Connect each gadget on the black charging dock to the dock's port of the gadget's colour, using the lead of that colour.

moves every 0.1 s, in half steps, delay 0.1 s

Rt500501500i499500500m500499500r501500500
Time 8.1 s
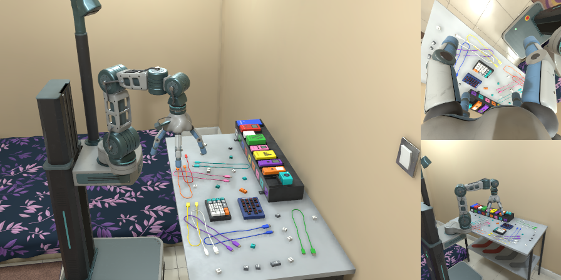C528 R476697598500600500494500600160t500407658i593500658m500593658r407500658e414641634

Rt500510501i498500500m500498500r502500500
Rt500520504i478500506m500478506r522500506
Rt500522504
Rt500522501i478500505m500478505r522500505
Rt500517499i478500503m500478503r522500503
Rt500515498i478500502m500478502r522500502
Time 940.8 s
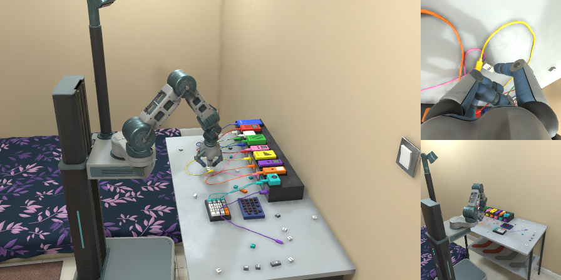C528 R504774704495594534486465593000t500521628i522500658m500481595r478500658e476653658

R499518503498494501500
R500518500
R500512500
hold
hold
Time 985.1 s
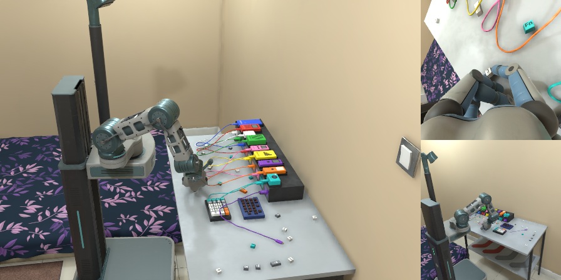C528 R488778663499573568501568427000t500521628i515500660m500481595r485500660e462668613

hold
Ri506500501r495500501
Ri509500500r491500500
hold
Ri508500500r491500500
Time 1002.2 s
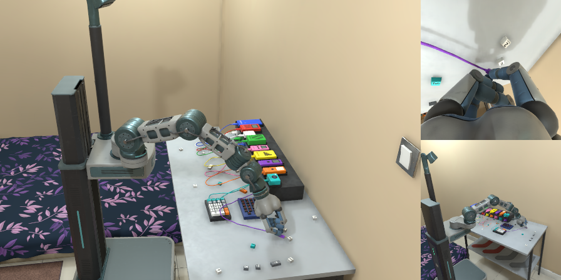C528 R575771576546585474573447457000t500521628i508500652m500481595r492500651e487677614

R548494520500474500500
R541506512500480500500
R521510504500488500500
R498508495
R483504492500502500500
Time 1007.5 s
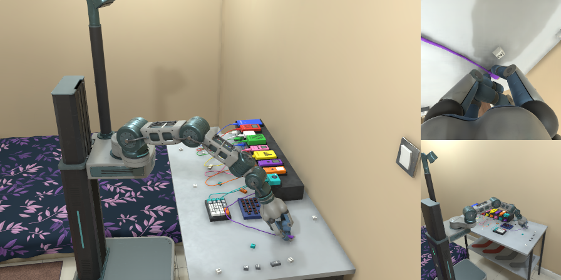C528 R580777578549585480578447467000t500521628i514500661m500481595r487500660e490684612

Ri486500493r515500492
hold
hold
R500482500
R496460502
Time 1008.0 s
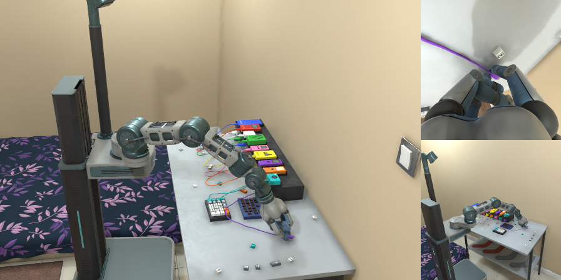C528 R580776578548585480578448467000t500521628i514500661m500481595r488500660e490683612

R490444507500498500500
R482438513501498502500
R474426520502496504500
R465414525502496504500
R460408527502494505500
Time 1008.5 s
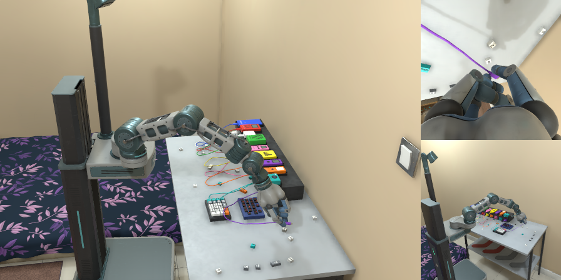C528 R574758582548586481580449469000t500521628i514500661m500481595r488500660e482669614

R459408530502494505500e447440513
R459412532502496505500
R459412536502496505500
R462414543501492506500
R463418550501490506500
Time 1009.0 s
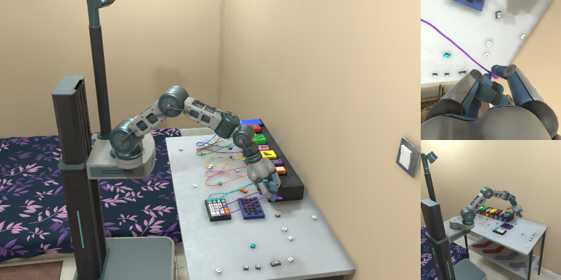C528 R563734591545588485583452472000t500521628i514500661m500481595r488500660e468653619

R464422556502486504500
R464426562502484504500
R466430566502484504500
R469432571502484504500
R469432573502482504500
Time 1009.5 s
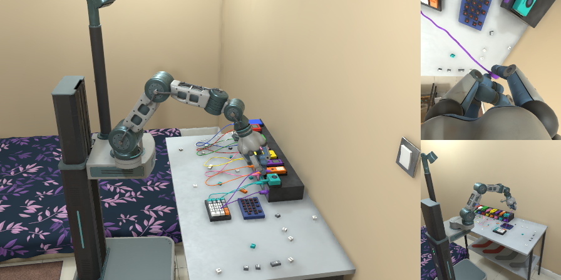C528 R555717605545589491587454482000t500521628i514500661m500481595r488500660e458644624

R468434574501482502500
R469442578501482502500
R470450584502482504500
R473462587500480504500
R475474586500478504500
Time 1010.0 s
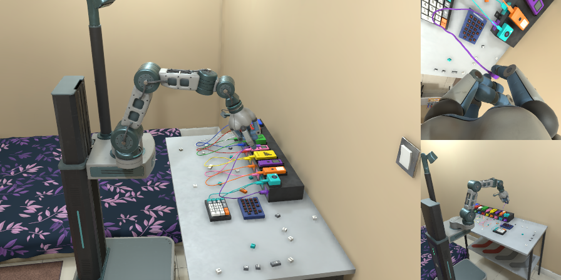C528 R546701628544590499590456498000t500521628i514500661m500481595r488500660e445637631

R479484589500476504500
R481492585501478506500
R486498570500482504500
R490500551501486502500
R494500527
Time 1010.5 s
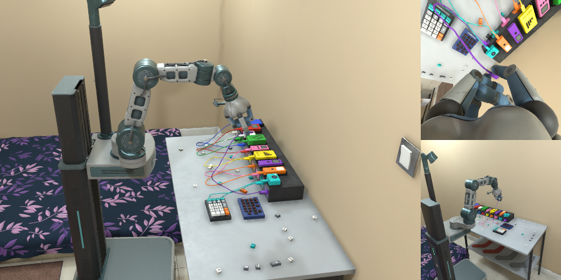C528 R541698648540591506590459515000t500521628i514500661m500481595r488500660e443635634

hold
R500500500501500502500
hold
hold
hold
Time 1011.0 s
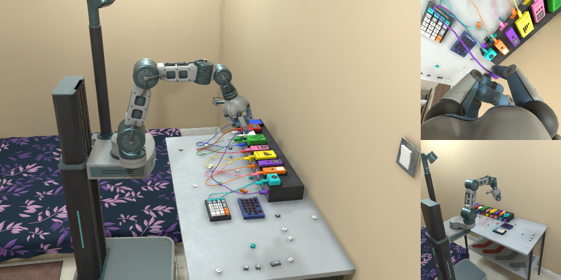C528 R541698649540592507590460515000t500521628i514500661m500481595r488500660e444635634

R499508522500498500500e503508503
R498514545499498503500
R497520565500496504500
R500526579500496504500
R500532583498496505500
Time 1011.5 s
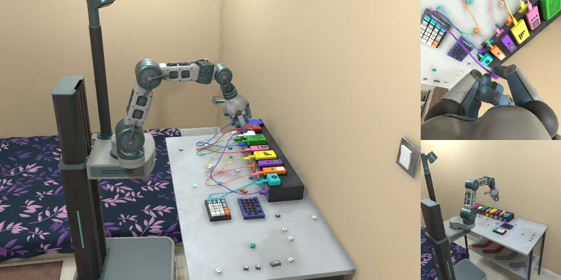C528 R540703662537593508591462517000t500521628i514500661m500481595r488500660e447636638

R497536580498496505500
R498548569498496505500
R502556554500496504500
R506560537502498504500
R505564522
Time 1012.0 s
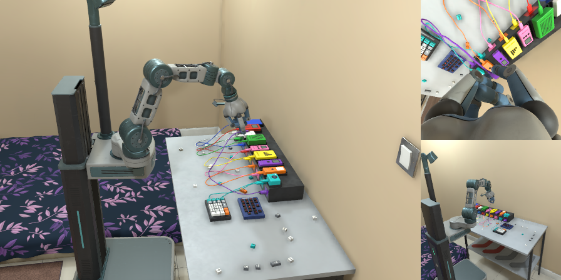C528 R541716678532594508592467520000t500521628i514500661m500481595r488500660e455639645

R506566513501500502500
R507566506
R509568500
R508568499501500502500
R507568501499500503500
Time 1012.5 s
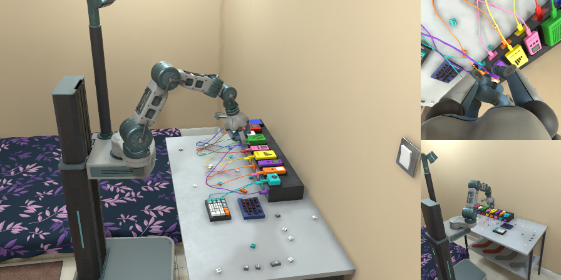C528 R543734680531595508593468520000t500521628i514500661m500481595r488500660e462643648

R508566503
R507560501
R506552499501500502500
R507542501
R508532503
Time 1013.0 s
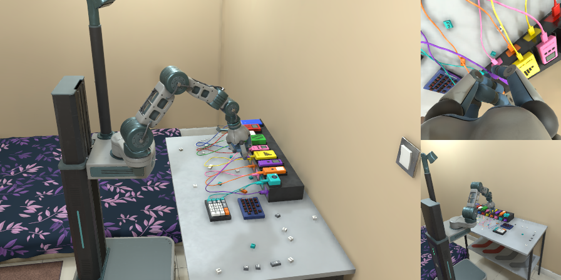C528 R545749680529595508593470520000t500521628i514500661m500481595r488500660e470648652

R508528503e510522502
R509528500e509524500
R509526500
R507522501
R505514502
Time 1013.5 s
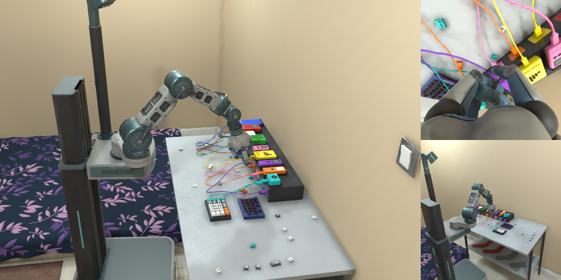C528 R547756681529595508593470521000t500521628i514500661m500481595r488500660e473653653

hold
hold
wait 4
R509502500504500498500
R516504502505500496500
R520506500506500495500
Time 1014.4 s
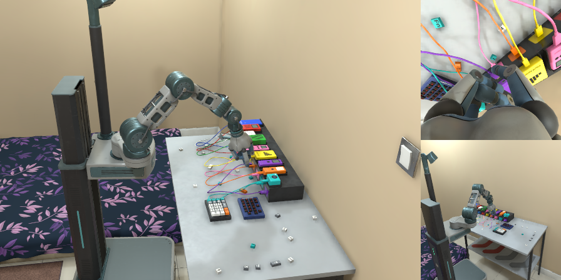C528 R548757681530595509593469520000t500521628i514500661m500481595r488500660e474654653

R521504502507500497500
R521504502507500497500
R519504503506500495500
R512504501
R504500500502500499500
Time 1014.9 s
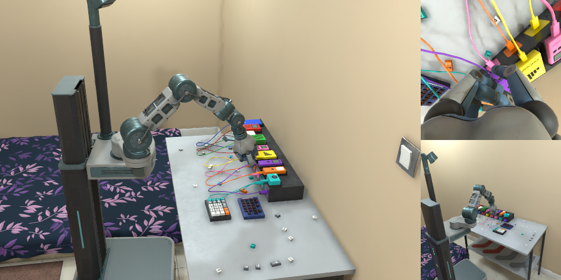C528 R553759682534593514592464518000t500521628i514500661m500481595r488500660e477656651

hold
hold
R504500500
R509500500
R510500502
